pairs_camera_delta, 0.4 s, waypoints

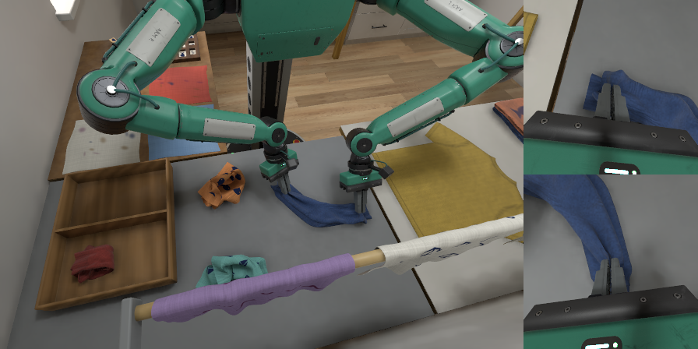R 77 46 783, 26 79 56, -79 51 -35, 4. L 303 104 751, 13 93 33, -97 19 -16, 3. Base. Camera 719, 3 -52 -85

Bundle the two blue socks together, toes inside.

R: position x=+1 y=-3 z=+12 rotation rx=+0.0 ry=-0.1 rz=-0.1 grip=-3 | L: position x=-5 y=-3 z=+12 rotation rx=+0.1 ry=+0.0 rz=+0.0 grip=-3
